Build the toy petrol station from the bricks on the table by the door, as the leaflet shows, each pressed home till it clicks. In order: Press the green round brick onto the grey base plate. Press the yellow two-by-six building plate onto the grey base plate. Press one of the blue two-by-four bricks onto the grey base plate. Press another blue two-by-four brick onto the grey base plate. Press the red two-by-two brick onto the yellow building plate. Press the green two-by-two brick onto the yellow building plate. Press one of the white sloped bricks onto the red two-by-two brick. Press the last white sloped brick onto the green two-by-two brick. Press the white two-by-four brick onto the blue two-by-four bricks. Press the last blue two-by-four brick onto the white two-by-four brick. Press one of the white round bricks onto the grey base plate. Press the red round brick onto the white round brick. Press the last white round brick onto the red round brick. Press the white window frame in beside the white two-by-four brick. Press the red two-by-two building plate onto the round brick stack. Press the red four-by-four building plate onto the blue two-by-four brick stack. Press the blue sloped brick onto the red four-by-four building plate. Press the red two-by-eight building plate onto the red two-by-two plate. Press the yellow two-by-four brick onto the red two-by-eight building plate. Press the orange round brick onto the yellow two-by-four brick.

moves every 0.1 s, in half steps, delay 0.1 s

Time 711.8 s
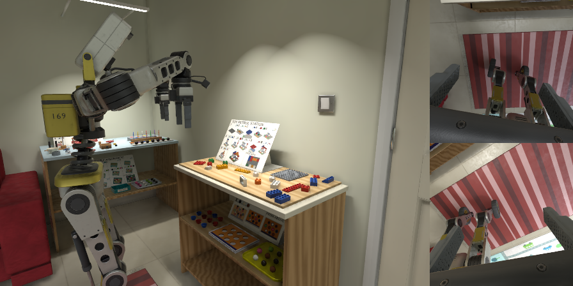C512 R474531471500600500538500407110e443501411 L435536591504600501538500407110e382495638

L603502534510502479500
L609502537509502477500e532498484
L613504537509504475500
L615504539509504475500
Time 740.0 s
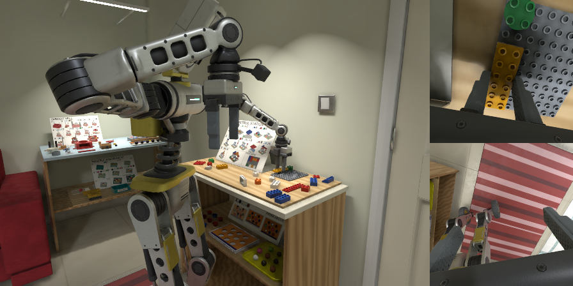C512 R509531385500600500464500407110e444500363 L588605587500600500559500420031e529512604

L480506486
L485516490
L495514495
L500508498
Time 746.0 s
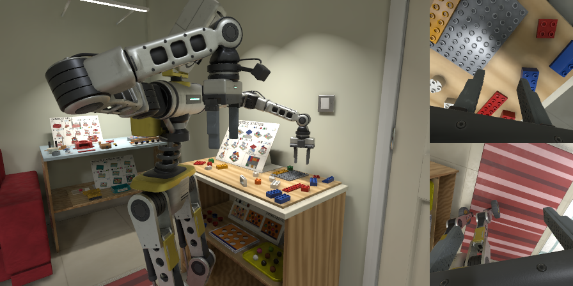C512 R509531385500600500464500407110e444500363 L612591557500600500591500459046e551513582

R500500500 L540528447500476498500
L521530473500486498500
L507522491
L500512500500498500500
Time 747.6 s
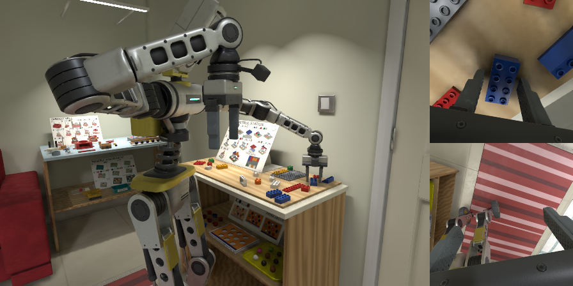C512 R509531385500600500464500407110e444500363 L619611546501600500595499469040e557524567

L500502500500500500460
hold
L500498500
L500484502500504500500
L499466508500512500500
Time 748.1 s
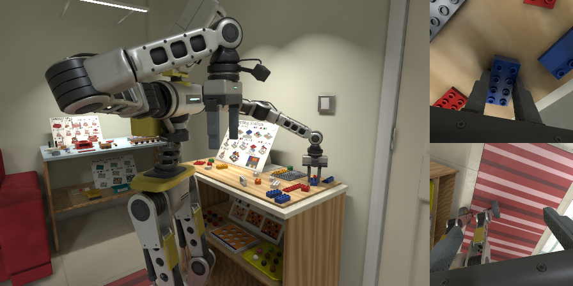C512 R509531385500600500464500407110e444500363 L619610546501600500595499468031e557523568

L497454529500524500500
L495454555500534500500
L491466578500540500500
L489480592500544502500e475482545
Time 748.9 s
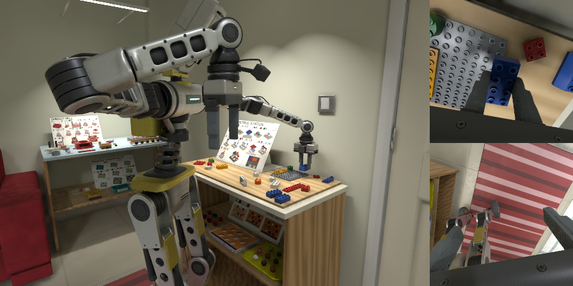C512 R509531385500600500464500407110e444500363 L616602575500600499564499423031e549519583

L500532520502514500500
L501522506
hold
L500502500
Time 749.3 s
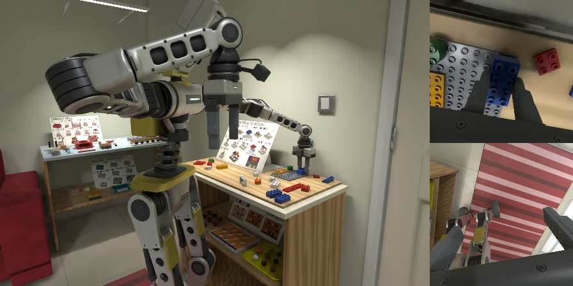C512 R509531385500600500464500407110e444500363 L616607578500600500559500419031e550522581

hold
hold
L500506500
L500512500500500502500
L500510500
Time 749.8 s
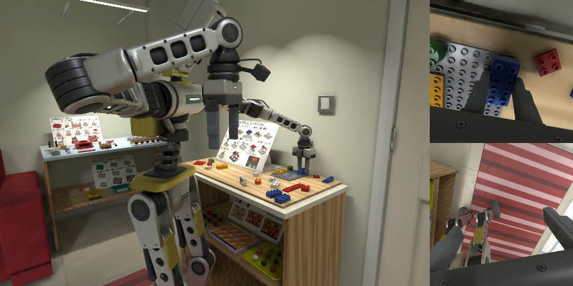C512 R509531385500600500464500407110e444500363 L616608578500600500559500419031e550523580

L502506500
L500510502
L500516500
L500522500
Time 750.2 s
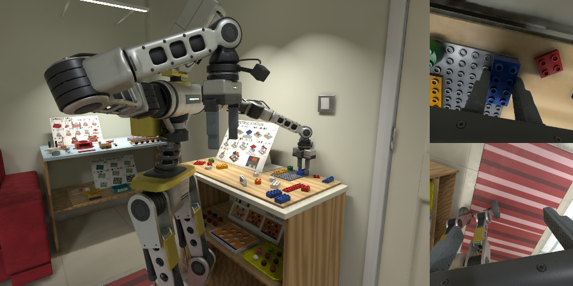C512 R508531385500600500464500407110e444500363 L616608578500600500559500420031e551524579

L500528500
hold
hold
hold
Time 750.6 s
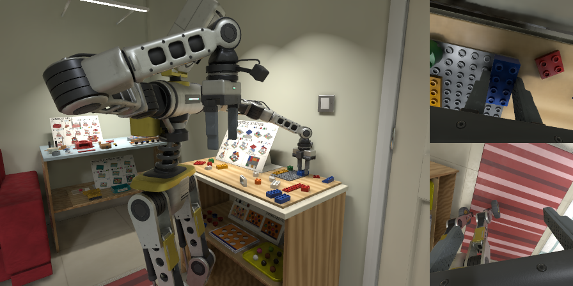C512 R508531385500600500464500407110e444500363 L616609578500600500559500420031e551524579

L500512500
L500504500500500500510
L500502500
L498494502
L498476500
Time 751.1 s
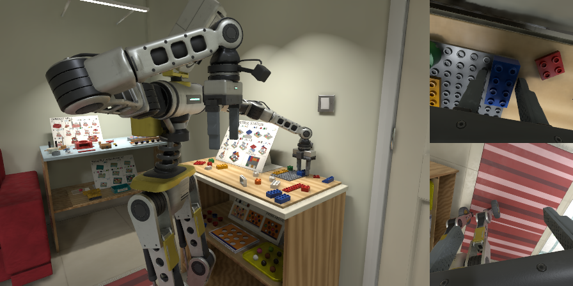C512 R509531385500600500464500407110e444500363 L616610578500600500559500419041e550524580

L498460496500504500500
L485446478500522500500
L467438458500542500500e475452545
L450446436500554500500
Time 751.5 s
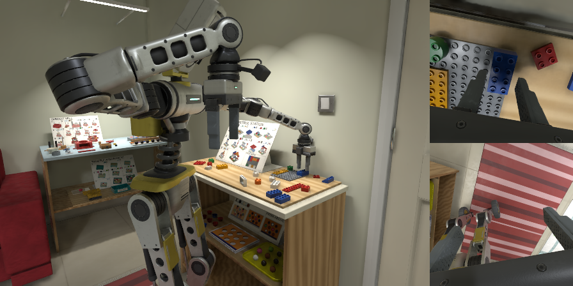C512 R509531385500600500464500407110e444500363 L614600575500600500550500413041e547516587

L438460419500558500538
L431474412500560502500
L431480410500560502500
L431486410500560500500
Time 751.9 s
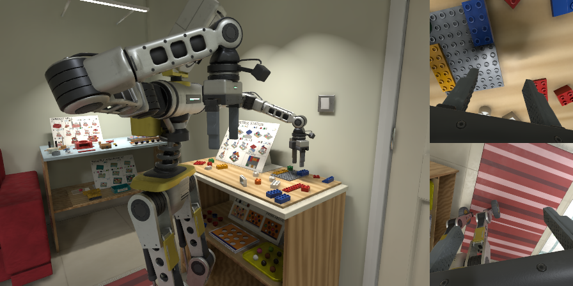C512 R509531385500600500464500407110e444500363 L600592558500600501510501400079e542512593

L431490408498560500500e504492498
L431494408498560502500
L431498408500562502500
L429500410500562500500
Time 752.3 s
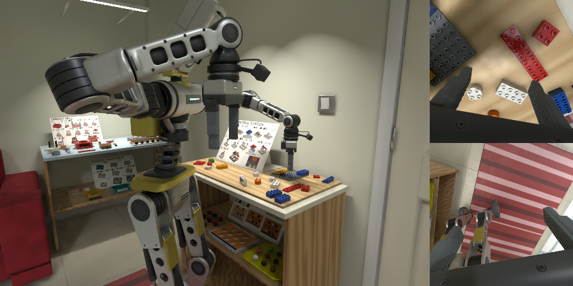C512 R509531385500600500464500407110e444500363 L585590539501600500465500406079e544511591

L429502410498560500500
L431504408498560502500e535500458
L433508411500558502500
L445518428500550500500
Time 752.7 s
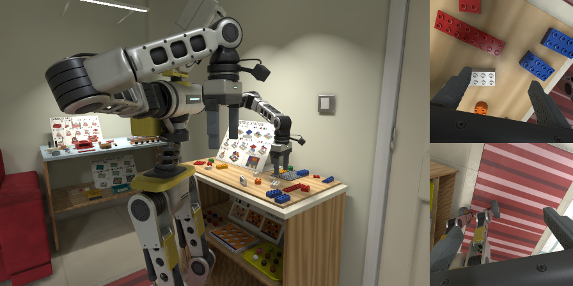C512 R509531385500600500464500407110e444500363 L570591519500600500428500431079e551512583

L460528448500538500500
L479526472498522500500
L493520491498510500500
L500512500
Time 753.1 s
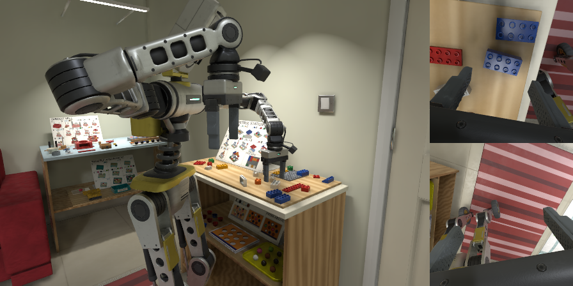C512 R509531385500600500464500407110e444500363 L563596510500600500413500450079e554515577

hold
hold
hold
L502518500
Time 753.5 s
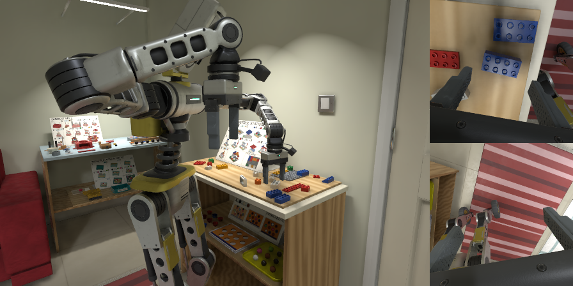C512 R509531385500600500464500407110e444500363 L563597510500600499413500451079e554515577

L502536498500502500500
L502544498
L502544498502502500500
L502542498
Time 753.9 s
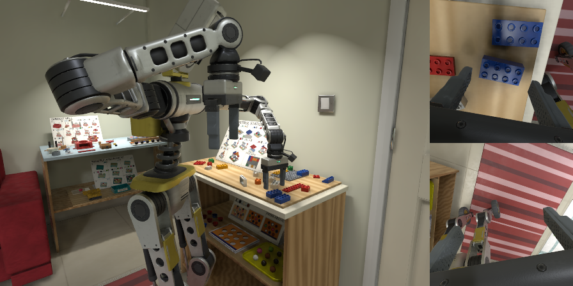C512 R509531385500600500464500407110e444500363 L563605510500600500412500452079e555519574

L502536500500502500500
L502524500
L500512500500500500460
L500504500500500500460
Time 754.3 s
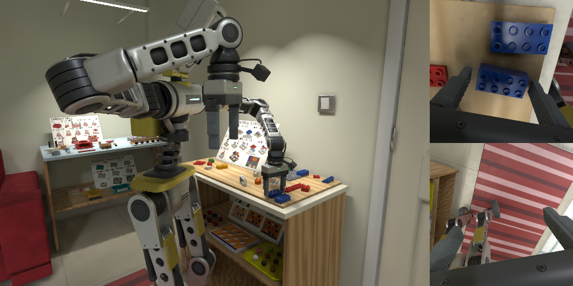C512 R509531385500600500464500407110e444500363 L563611509500600500412500452073e555522573

L500502500500500500460
L500502500500500500490
L500498500500500500490
L502482504500498500490e500486504
L507462511e496476517
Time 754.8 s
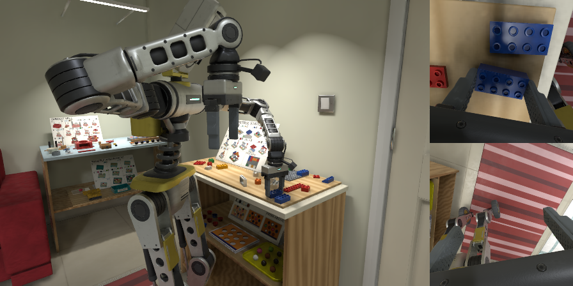C512 R509531385500600500464500407110e444500363 L563610509500600500412500452063e555521573

L520452536500498500500e485466540
L536454562500496500500
L548464583
L558474594500496500500
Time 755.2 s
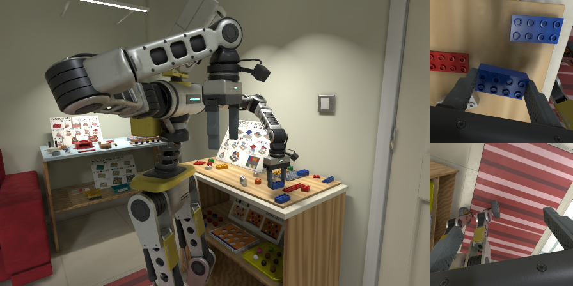C512 R509531385500600500464500407110e444500363 L569601519500600500413500450063e550515584

L560484600500494500500
L560492600500494500500
L560496600500494500500
L561498602
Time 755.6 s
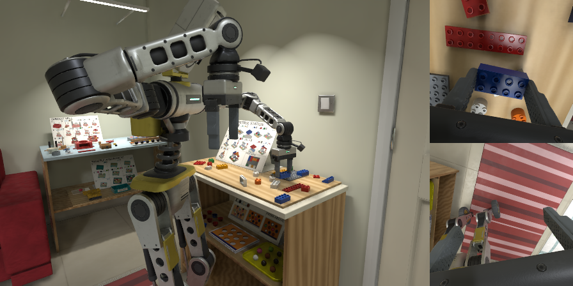C512 R509531385500600500464500407110e444500363 L582598540500600499415500447063e542513593

L561500602502496500500e484492516
L559500602502494500500e495492507
L560500600
L560502600500496500500
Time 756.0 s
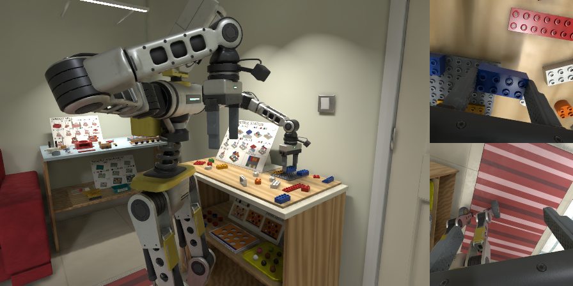C512 R509531385500600500464500407110e444500363 L593598559500600500417500444063e540512595

L562506599500494500500
L560514594
L547530569502496498500
L529542541
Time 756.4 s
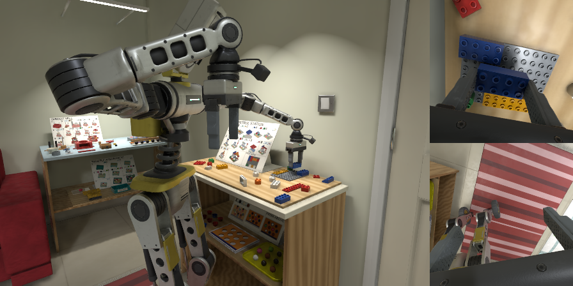C512 R509531385500600500464500407110e444500363 L608600582499600499419499441063e544516591

L514538516
L504526503
L500512500
L500504498
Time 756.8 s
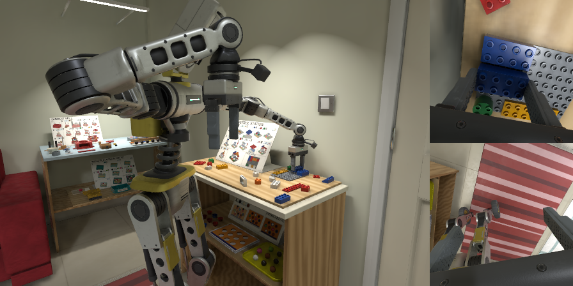C512 R509531385500600500464500407110e444500363 L610607585500600500419500441063e546520588

hold
hold
L502502498
L503506496
L503506496
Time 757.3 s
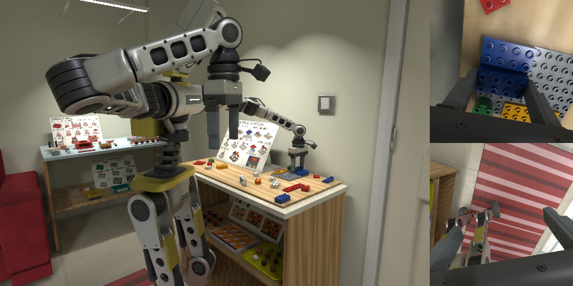C512 R509531385500600500464500407110e444500363 L611607585500600500419500441063e546520587

L502506498
L500504500
L502506498
L502510500
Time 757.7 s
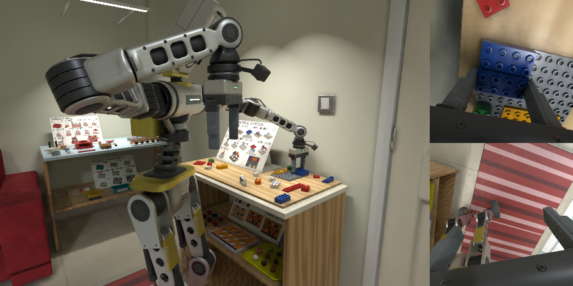C512 R509531385500600500464500407110e444500363 L611608584500600500420500441063e547521586

L500516500
L500522500
L500526500
L500528500
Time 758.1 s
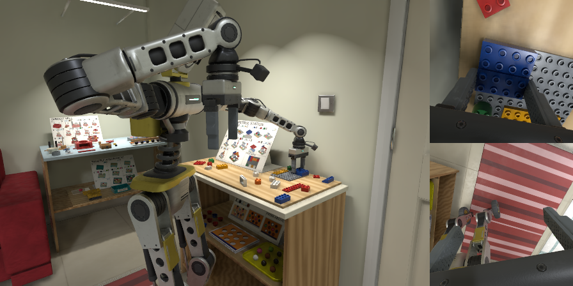C512 R508531385500600500464500407110e444500363 L611608584500600500420500441063e547521586

hold
hold
L500512500
L500502500500500500510
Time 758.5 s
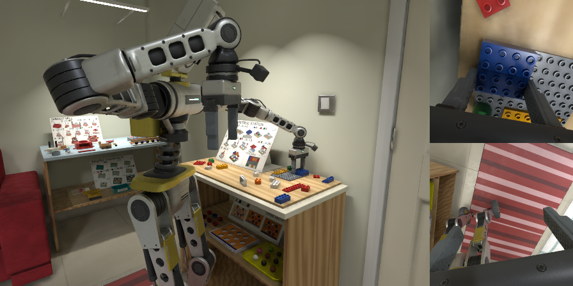C512 R508531385500600500464500407110e444500363 L611609584500600500420500441063e547522585

hold
L500500500
hold
L500496500
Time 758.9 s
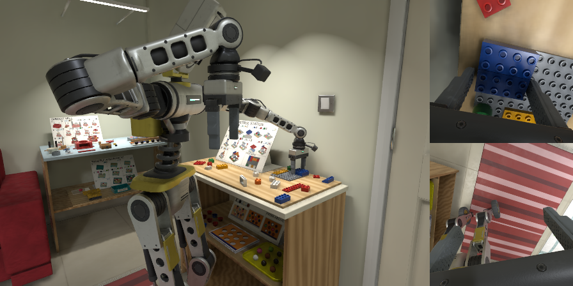C512 R509531385500600500464500407110e444500363 L611609584500600500420500441073e547521586

L500480500
L499462494e493472513
L492452471500494500500
L483454444500488500500
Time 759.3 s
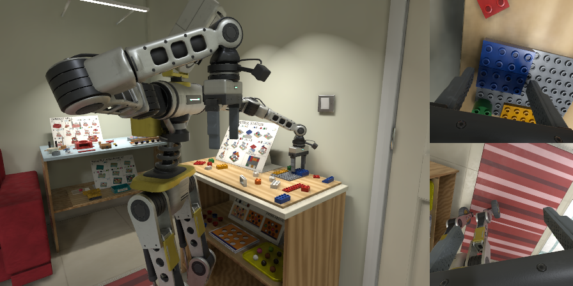C512 R509531385500600500464500407110e444500363 L611604583500600500420500440073e545517589

L480466418500484500500
L482480399500482500474
L485490389500482502500
L487496389500482502500e526492469
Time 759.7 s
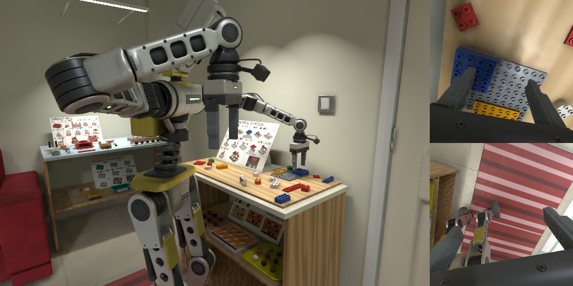C512 R509531385500600500464500407110e444500363 L607597565501600500428501431046e546514589

L489500389498482500500
L489502389498482500500
L487504391500482500500
L487508395500482500500
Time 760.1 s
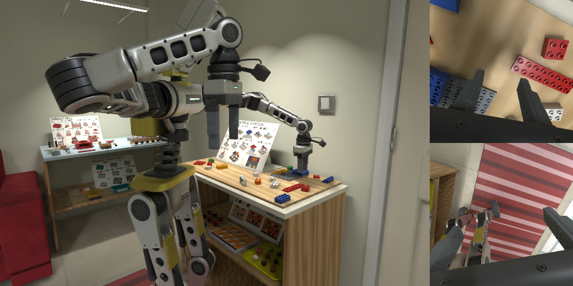C512 R509531385500600500464500407110e444500363 L604597541500600500437500422047e552514580

L490518413500486500500
L492528436500488500500e523508455
L496528468e513510472
L499520490498498500500e507510487
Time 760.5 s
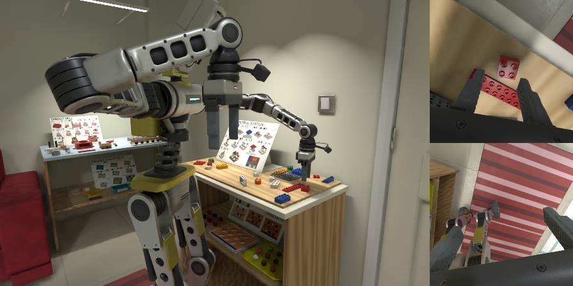C512 R509531385500600500464500407110e444500363 L602602524500600501446501416047e557516571

L500510500
hold
hold
hold
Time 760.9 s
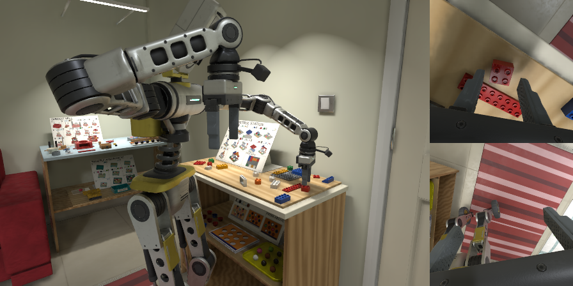C512 R509531385500600500464500407110e444501363 L602604524500600500446500416047e557516570

L500510502
L498520502
L498530500
L500532500
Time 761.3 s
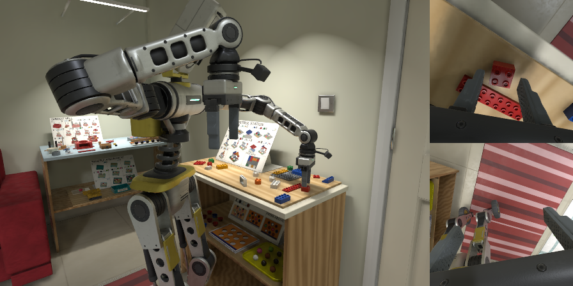C512 R509531385500600500464500407110e444501363 L602607524500600500446500416047e557518570

L500524500
L500512500500500500460
L500506500500500500460
L500502500500500500460
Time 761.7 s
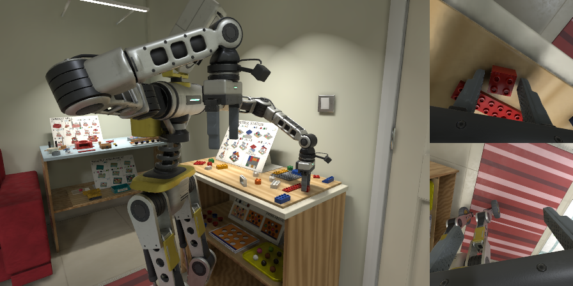C512 R509531385500600500464500407110e444501363 L602611524500600500446500416031e557520568

L502500500500500500490
L500498502500498500490
L498480504500494500490
L498460514500486500500
